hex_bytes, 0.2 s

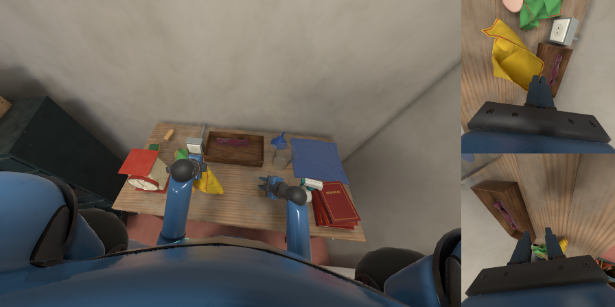R 157 719 309, -36 74 56, -10 57 -82, 30. L -135 618 351, 6 83 56, 9 -56 82, 2. Base. Camera 879, 0 83 56, 100 0 0

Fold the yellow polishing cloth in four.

800800800800800800AE874793C7837427FF818FFF800800800
